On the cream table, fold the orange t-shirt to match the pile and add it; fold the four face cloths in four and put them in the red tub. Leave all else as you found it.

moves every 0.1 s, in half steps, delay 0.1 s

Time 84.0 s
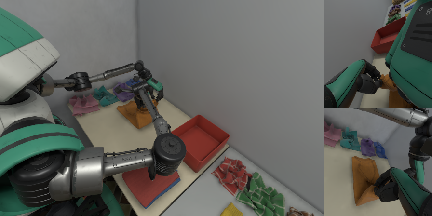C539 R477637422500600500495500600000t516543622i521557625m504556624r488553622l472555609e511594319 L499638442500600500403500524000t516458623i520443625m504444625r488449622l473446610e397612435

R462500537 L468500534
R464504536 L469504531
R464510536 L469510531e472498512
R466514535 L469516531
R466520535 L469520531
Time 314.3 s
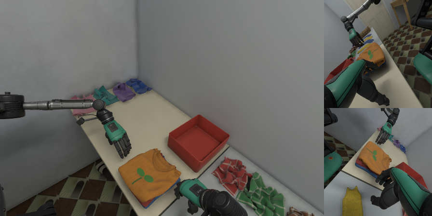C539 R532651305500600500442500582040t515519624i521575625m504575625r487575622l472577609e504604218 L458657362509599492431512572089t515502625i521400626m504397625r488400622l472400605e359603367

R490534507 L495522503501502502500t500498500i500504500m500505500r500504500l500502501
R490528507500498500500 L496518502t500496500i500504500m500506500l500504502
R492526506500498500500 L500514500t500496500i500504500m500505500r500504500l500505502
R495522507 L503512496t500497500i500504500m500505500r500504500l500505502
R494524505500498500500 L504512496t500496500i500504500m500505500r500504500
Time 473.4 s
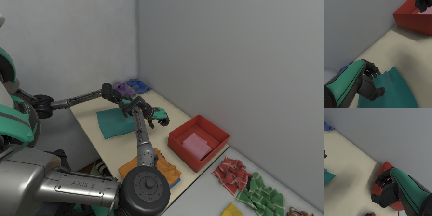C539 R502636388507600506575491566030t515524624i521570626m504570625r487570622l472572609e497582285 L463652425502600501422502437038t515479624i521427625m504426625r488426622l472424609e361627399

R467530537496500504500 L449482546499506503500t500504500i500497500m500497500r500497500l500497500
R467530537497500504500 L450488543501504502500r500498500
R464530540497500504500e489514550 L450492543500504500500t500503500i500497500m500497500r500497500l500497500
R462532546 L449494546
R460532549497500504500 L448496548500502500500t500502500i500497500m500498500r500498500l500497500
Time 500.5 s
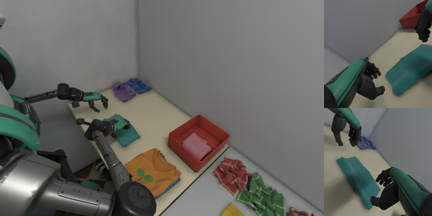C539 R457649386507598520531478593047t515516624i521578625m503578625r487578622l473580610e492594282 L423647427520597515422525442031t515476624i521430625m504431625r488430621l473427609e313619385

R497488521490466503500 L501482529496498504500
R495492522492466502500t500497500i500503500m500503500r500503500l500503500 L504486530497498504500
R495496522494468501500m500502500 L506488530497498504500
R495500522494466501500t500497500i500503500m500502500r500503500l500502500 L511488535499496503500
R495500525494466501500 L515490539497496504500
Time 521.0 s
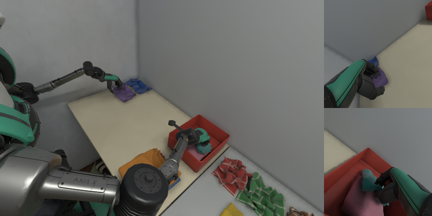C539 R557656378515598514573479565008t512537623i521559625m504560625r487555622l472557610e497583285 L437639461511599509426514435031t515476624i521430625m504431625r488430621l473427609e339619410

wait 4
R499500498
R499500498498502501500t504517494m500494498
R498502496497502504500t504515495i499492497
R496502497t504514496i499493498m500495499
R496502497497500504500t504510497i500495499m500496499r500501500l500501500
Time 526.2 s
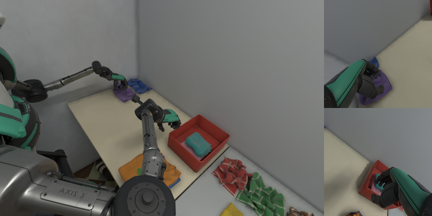C539 R516628377511599509575486565031t515524624i521570625m504570626r487570621l472572610e498571271 L446646475509599507422511438026t515473624i521432625m504432625r488431621l473429609e352616416

L526534543499504503500t500501500i499500500m500501500
L520534530499504503500i500499500
L514538520497502504500m500499501
L510542515497502504500
L508546512497502504500
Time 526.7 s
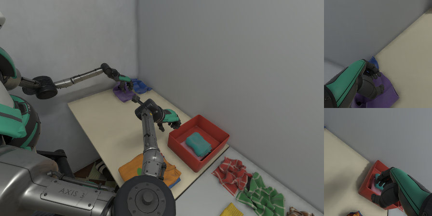C539 R516628377511599509575486565031t515524624i521570625m504570626r487570621l472572610e498571271 L451655483505600504419507441026t515473624i521432625m504433625r488432621l473429609e361613418

L507548510497502504500
L508546507497500504500
L506540508497500504500
L504530504
L502520504499500503500
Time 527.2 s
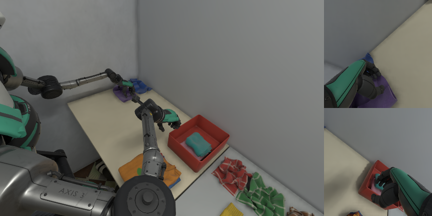C539 R516628376511599509575486565031t515524624i521570625m504570626r487570621l472572610e498571271 L453666486502600501419502442027t515474624i521432625m504432625r488432621l473429609e368612418

L501510502
L500504500
hold
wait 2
L500500500
L500502500
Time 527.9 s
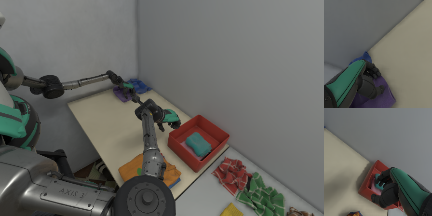C539 R516628376511599509575486565031t515524624i521570625m504570626r487570621l472572610e498571271 L453668486501600501419501442027t515474624i521432625m504432625r488432621l473429609e368611418

hold
L500502500
L500504500
hold
L500504500
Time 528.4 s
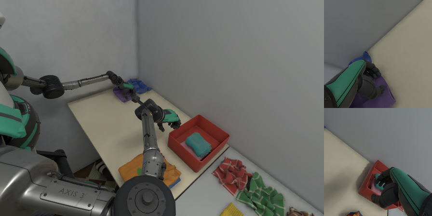C539 R516628376511599509575486565031t515524624i521570625m504570626r487570621l472572610e498571271 L453669486501600501419501442027t515474624i521432625m504432625r488432621l473429609e369611418

L500504500
L500504496
L502502490
L504504480t501500501
L506504468500502500500
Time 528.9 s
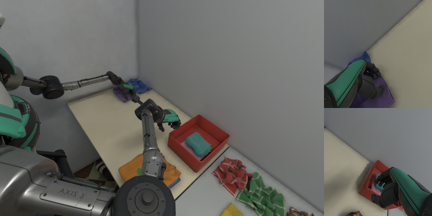C539 R516628376511599509575486565031t515524624i521570625m504570626r487570621l472572610e498571271 L454669484501600501419501442026t514474624i521432625m504432625r488432621l473429609e368612418

L509504455
L511504445500504500500
L511504441
L510506439499504498500t502502500
L511506441
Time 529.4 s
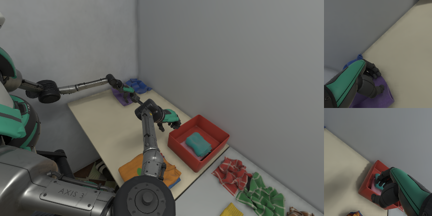C539 R516628376511599509575486565031t515524624i521570625m504570626r487570621l472572610e498571271 L456669472502600501417502444025t514473625i521432625m504432625r488432621l473429609e364617413

L509506442500504500500
L506506445t502503500
L502506445498506501500
L501506444498506501500
L501504444500506500500
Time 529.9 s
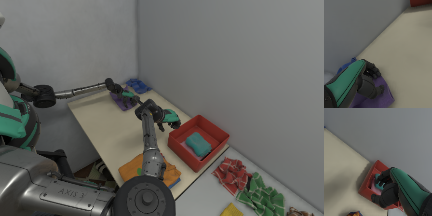C539 R516628376511599509575486565031t515524624i521570625m504570626r487570621l472572610e498571271 L458669458502600501415502447027t515474624i521432625m504432625r488432621l473429609e360621409

L498506443500506500500t501502501
L498506443498508501500t500498500m500501500r500505500l500505500
L500506442498508501500t500494499i500503500m500502500l500506500
L502506441498506501500t501490498i500505499m500504499r500505500
L503504443500506500500t501494499r500503500l500503500
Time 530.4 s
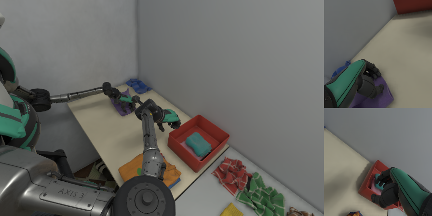C539 R515628376511599509575486565031t515524624i521570625m504570626r487570621l472572610e498571271 L458669445502600501412502452018t514468623i521435625m504434625r488436622l473435610e356624404

L506504445t501499500i500502500r500503500l500502500
L512504447t500503501l500502500
L514504448t500504501i500499500r500502500l500502500
L517504449i500499500r500502500
L521506447498496501500t501503501m500500501
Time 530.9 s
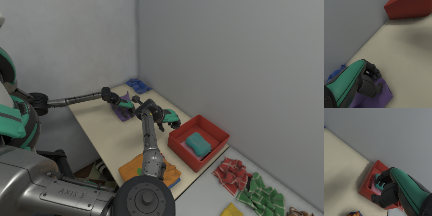C539 R515628376511599509575486565031t515524624i521570625m504570626r487570621l472572610e498571271 L461669432503600501412503453016t514467623i521436624m504436624r487440622l472438609e356627399

L523506448498492501500t501503501l500501500
L526504449498488501500
L527504451501488502500
L530506454501490502500
L532506457500490500500
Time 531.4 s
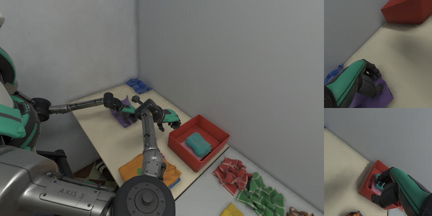C539 R515628376511599509575486565031t515524624i521570625m504570626r487570621l472572610e498571271 L468669420502600501416502446017t514469623i521436625m504437625r487440621l472439609e362629392

L538504459500490500500
L540504460500490500500
L545504460500492500500
L544504463500492500500
L541504466500492500500
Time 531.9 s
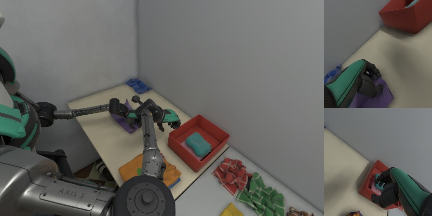C539 R515628376511599509575486565031t515524624i521570625m504570626r487570621l472572610e498571271 L478669411502600502420502440018t514469624i521436625m504437625r488440621l472439609e372629386

L533504472500492500500t501501501
L524504481
L514504488
L506504495500498500500r500501500l500501500
hold
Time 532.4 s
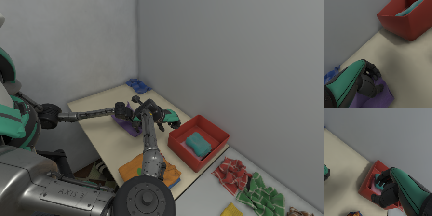C539 R515628376511599509575486565031t515524624i521570625m504570626r487570621l472572610e498571271 L483669406502600502422502437018t514470624i521436625m504437625r488441621l472439609e378628383

hold
hold
L500496500
L498486501e497498517
R500502500503500501500 L496474502m500501500e495494531
R498504501 L496466504i500500501e495490540
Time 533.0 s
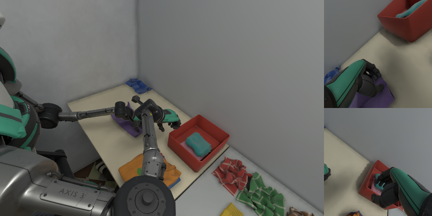C539 R516628376510599509575486565031t515524624i521570625m504570626r487570621l472572610e498571271 L483667406501600502423502437019t515470624i521436625m504437625r488441621l472440609e378628385

R495506503 L494462505t500501500m500499500r500498500l500498500e494488541
R493508504t500501500m500499500 L487466511498500501500t500502500i500499500m500497500r500494500l500494500e491486545
R485512510498500501500i500499500 L477468521t500503500i500498500m500496500r500492500l500492500e479484557
R478518518496498502500t500502500i500498500m500498500r500498500l501498500 L467468532t500501500i500499500m500499500r500495500l500495500e469486555
R468524525496498504500t500505499i500497499m500498499 L453470546
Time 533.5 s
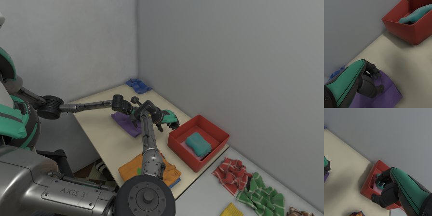C539 R513631378509599509575487565029t515525624i521569625m504569626r487570621l472572610e498572274 L479658410501600501423502436023t515472625i521434625m504434625r487434621l472432610e374625398

R462528528496500504500t500502500i500498500m500498500 L445472552t500498500m501500500r500501500l500501500
R459530529496500504500t500503500m500499500r500498500l500498500 L441476556i500502500m500501500
R459532529497500504500t500507499i500496500m500498500r500498500l500498500 L443480555t500498500m500502500r500502500l500502500
R461530529497500504500t500499500i499500500m500499500 L445488552t501495499i500503500m500501500
R461530526497500504500t500504499i500497499m500497499r500497500l500497500 L451496549t500498500m500502500r500502500l500502500
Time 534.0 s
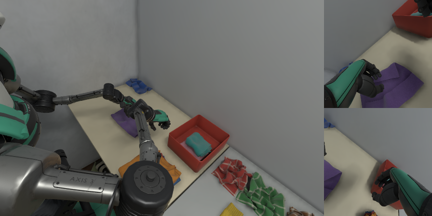C539 R503639386506600506575492566019t515531624i521565625m504566625r487566621l473568610e498577284 L465653424501600501423502436018t515469624i521436625m504436625r488436621l472434610e361624405

R462530528497498504500t500499501i500499500m500498500r500498500 L451502549t500497499
R461532529497496504500t500502500m500499500r500497500l500497500e495512540 L449508550t501493498i500504499m500502499r500502500l500502500
R459534529497494504500t501507498i500496499m500499499 L446512549498498501500t500501500i500501500m499500500e449486519
R459534529497494504500t500502500i500497500m500497500r500497500l500498500 L449514550498496501500t500496499i500503499m500501499r500502500l500502500
R461532526497494504500t500501500i500499500m500499500 L453514546t499503501i500501500m500501500
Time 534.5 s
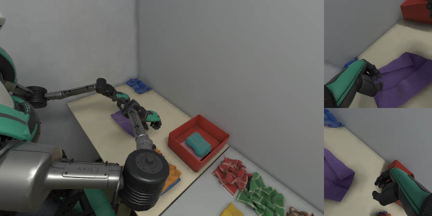C539 R493647393502600503573496569012t516535623i521562624m504563624r487563621l473565610e497581293 L452655436501600500424501435012t515466623i521440625m504437625r488438621l472437610e349621409

R464528522499494503500t500504499i500499500m500499500l500498500 L461516537501498502500t500501500i500501500m501500500
R475520517498496501500t499499501i500499501m500498501 L471512528501498502500t501496499i500503499m500501500r500501500
R484514512t500503500i500499500m500499500 L480506519t500502501i500499501m500500501
R492506506500498500500t499497501i500500501 L489502510498498501500t500496499i500502499m500501500
Ri500499500m500499500 Lt501490497i499505498m500503499
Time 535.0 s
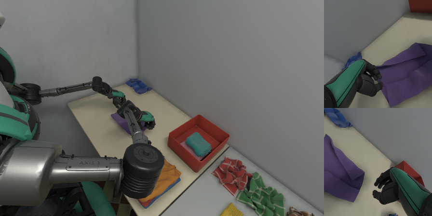C539 R487652397501600501571498571010t515536624i521561625m504561625r487561621l473563610e495584299 L445657443500600500425500434010t515465624i521441625m504438625r488440621l472438610e343619410

L500500500t500501500i500501500m500501500
Lt500497499i500502500m500501500
Lt501494498i500504499m500502499
L502504499t500505502i500497501m500500501r500499500
L503514496502500499500
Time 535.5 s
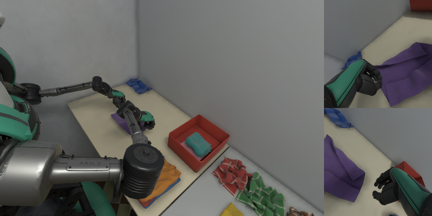C539 R487652397501600502570498571012t515533624i521560625m504561625r487561621l473563610e495584298 L445658443500600500425500434000t516458622i521445624m504441624r488440621l472438610e343619410

L504524496i500494502m500498501l500499500
L504532496
L505532497i500499500
L501532497
L499524498
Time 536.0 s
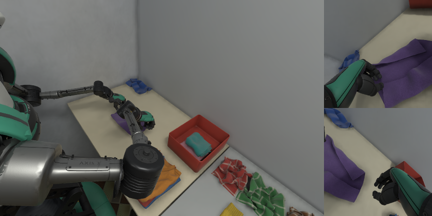C539 R487652397501600502570498571012t515533624i521560625m504561625r487561621l473563610e495584298 L446665442500600500425500434012t515466624i521440626m504439625r488439621l472437610e344621408

L499520498
L502512499
hold
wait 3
L500502500
hold
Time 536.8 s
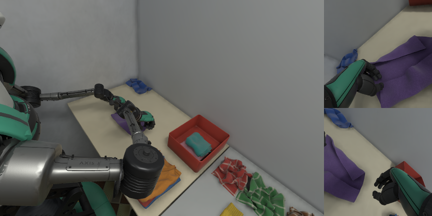C539 R487652397501600502570498571012t515533624i521560625m504561625r487561621l473563610e495584298 L446668442500600500425500434012t515466625i521440625m504439625r488439621l472437610e344621407

L500504500
L500504500
L499504498t499501500
L499504498
hold
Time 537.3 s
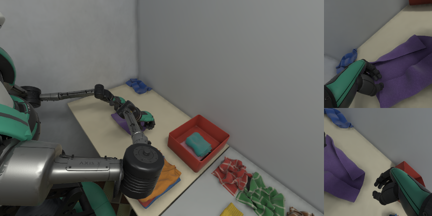C539 R487652397501600502570498571012t515533624i521560625m504561625r487561621l473563610e495584298 L446669442500600500425500434012t515466624i521440625m504439625r488439621l472437610e344622407

Lt500504500i500497500m500498500r500497500l500498500
L497502499t500505500
L495502498t500508500i500495500m500496500r500496500l500496500
L494502496t500508500i500497500r500497500
L495502494t500510500i500496500m500495500r500496500l500495500
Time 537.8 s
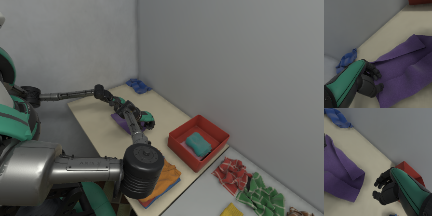C539 R487652397501600502570498571012t515533624i521560625m504561625r487561621l473563610e495584298 L446669442500600500425500434019t515470624i521436625m504436625r488435621l472434610e343622407

L496502496t500508501i500497500
L494502496t500510501i500495500m500495500r500495500l500495500
L494502496
L494504496t500509500i500495500m500495500r500495500l500496500
L494504496t500508500
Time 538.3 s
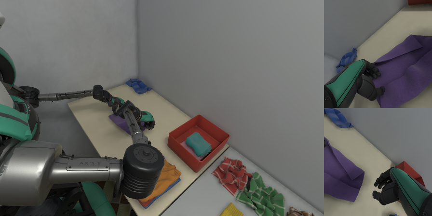C539 R487652397501600502570498571012t515533624i521560625m504561625r487561621l473563610e495584298 L445669440501600500425500434034t515479624i521430625m504430625r487429621l472427610e342622406

L494502496t501509500i500495500m500495500r500496500l500496500
L494502496
L494502496t501509500i500495500m500495500r500496500l500495500
L496504496
L496504496t500508500i500495500m500495500r500495500l501495500
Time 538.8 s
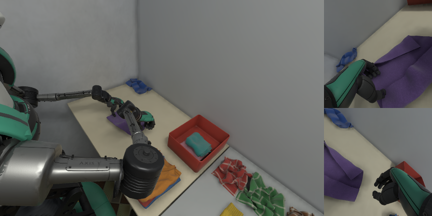C539 R487652397501600502570498571012t515533624i521560625m504561625r487561621l473563610e495584298 L444669440500600500425500434048t516487624i521424625m504424625r487424622l472421610e341622406

L496502496t500506501
L493502495t500508500i500494500m500495500r500495500l500496500
L493504495t500506500i500496500m500497500
L494504496t500507500i500495500m500496500r500495500l500496500
L494502496i500497500m500497500r500497500
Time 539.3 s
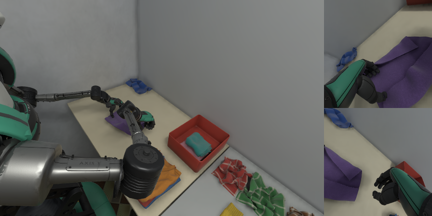C539 R487652397501600502570498571012t515533624i521560625m504561625r487561621l473563610e495584298 L443669438500600500425500434059t515492624i521418625m504418625r487418622l472416610e340622406

L494502496t500507500i500495500m500494500r500496500l500496500
L494504496m500496500r500497500
L494504496t500507500i500495500m500495500r500495500l500497499
L494502496i500497500l500497499
L494502496t500507499i500496500m500494500r500495500l500495498
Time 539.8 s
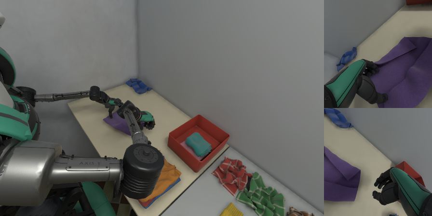C539 R487652397501600502570498571012t515533624i521560625m504561625r487561621l473563610e495584298 L441669438500600500425500434071t515498624i521412625m504412625r487411622l472410609e338621405

L494504496t500505499i500497500r500497500
L494502496t500506499i500495500m500495500r500496500l500496498
L496502496l500498499
L496502496t500507500i500495500m500495501r500495500l500498499
L494502496i500497500
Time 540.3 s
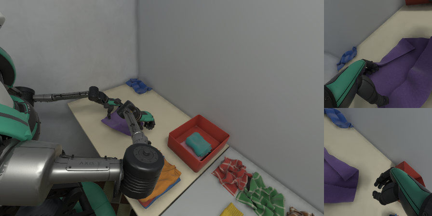C539 R487652397501600502570498571012t515533624i521560625m504561625r487561621l473563610e495584298 L440669437500600500425500434084t515505624i521406625m504406625r487406622l472405607e337621405

L494502496t500506499i500496500m500495500r500495500l501498499
L494504496t500504499m500495500
R500500500 L494504496t500506498i500496500m500493499r500496500l500497499
L493502495i500497500m500493500
L493502495t500507497i500496499m500491499r500496500l499496498
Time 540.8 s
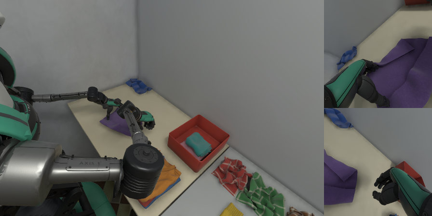C539 R487652397501600502570498571012t515533624i521560625m504561625r487561621l473563610e495584298 L439669436500600500425500434094t515509623i521400625m504400625r487399622l473401605e336621404

L494502496t500504498l500496498
L495502498t501504499i500497499m500493499r500496500l500496498
L496502496t501503499i500497499m500493499r500497500l500496498
Lt501502500m500495500
Lt501499500m500498500l500499499
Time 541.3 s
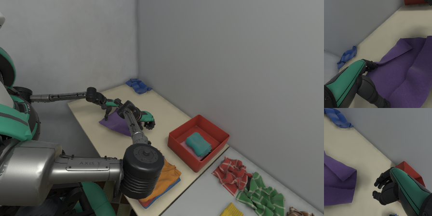C539 R487652397501600502570498571012t515533624i521560625m504561625r487561621l473563610e495584298 L438670435500600500425500434096t515513622i521395624m504390624r487394622l472396603e335621404

L499502498t501497501
Lt501496500m500501500
L500504500t501495501m500502500
Lm500503501
Lt500496502m500503501
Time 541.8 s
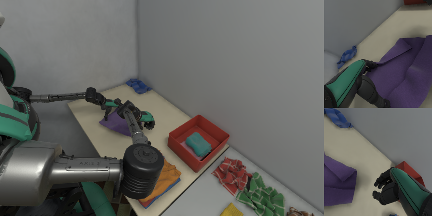C539 R487652397501600502570498571012t515533624i521560625m504561625r487561621l473563610e495584298 L438670434500600500425500434096t516511622i521394624m504390625r487393622l473399604e335621404

Lm500504501
hold
Lt500497500m500504500
hold
hold
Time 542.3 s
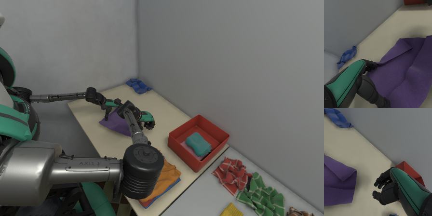C539 R487652397501600502570498571012t515533624i521560625m504561625r487561621l473563610e495584298 L438670434500600500425500434096t516509622i521394624m504394625r487393622l473399604e335621404

Lm500502501
hold
Lm500501501
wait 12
Lt499499501
Lm500501500
hold
L498504501
hold
Lm501500500
hold
hold
Lt499499500
hold
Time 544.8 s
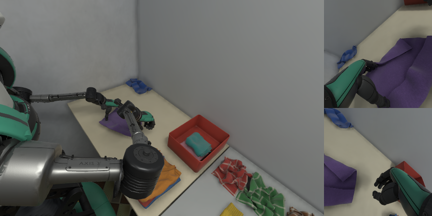C539 R487652397501600502570498571012t515533624i521560625m504561625r487561621l473563610e495584298 L438670434500600500425500434096t516509623i521394624m504394625r487393622l473398603e335621404

Lm499500500
hold
Lt499499500
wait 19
Lm501500500
hold
R497500504500498500500t500499500i500501500m500501500r500501500l500502500 Lt499498501i500500501m500501501
R494502510501494497500 L499502498504502498500t499498500
R486502521504486496500t500496500i500504500m500504500r500504500l500504500 L499500498504504496500t498497501i500501501m500503501r500501500l499499500
R477504529508480494500 L500496496506506495500t498497500m500503500
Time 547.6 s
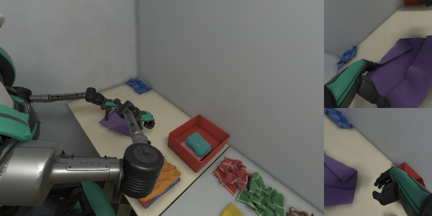C539 R486652399502600503567496574015t515532624i521562625m504562625r487563621l472565610e494584299 L438669434501600501424502435096t515509623i521394624m504395626r487394622l472397603e334621404

R471506537511474490500t500495500i500506500m500505500r500505500l500505500 L500494496507506492500i500502501m500503500r500502500l499500500
R469508540511470490500t500495500m500504500r500504500 L500494496509506491500m500500499l500501500
R469510540512470492500t500495500i500505500m500505500r500505500l500505500e495504516 L500492496508508489500
R470508539513470494500t500496500i500504500m500504500r500504500l500504500 L500492496508508489500t500498501
R472508538513472494500t500496500i500504500m500505500r500504500l500504500 L500494496506508490500l501501501
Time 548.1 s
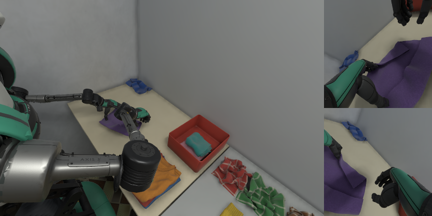C539 R479654409508599514546484587029t515525624i521569625m504569625r487570621l472572610e493586304 L438668433509599507421511440096t514507623i521396625m504396625r487396622l472398603e329620403

R472508538512472496500t500495500i500504500m500504500r500504500l500504500 L500494496507508492500t501498501
R471510537512472496500t500495500i500504500m500504500r500504500l500504500 L500496496507508492500t501499500
R473510536512470496500t500495500i500504500m500504500r500504500l500504499 L500496496506508490500t501499500l500499500
R474512533510472497500t501496500i500504500m500504500r500504500l500504499 L500496496506506490500
R478512529510476497500t501497500i500503500m500503500 L501496497505506493500t501500500
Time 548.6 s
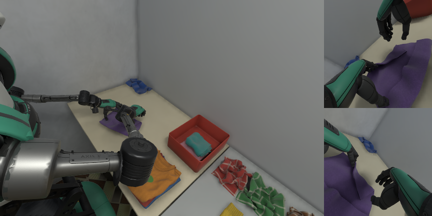C539 R472656418506597524523475594042t515518624i521575625m504576625r487576622l472578609e491588308 L438666432517598512419521446095t515506624i521396625m504396625r487396622l473399604e325619402

R482514522508482498500i500502500m500502500l500502500 L501496497504506494500t501500500
R489518514506488499500 L499498498504504494500t502500500
R493522508504492500500e493510508 L499498498504504494500
R494526505503494501500 L498498496
R497524504503496501500 L499498498503502496500
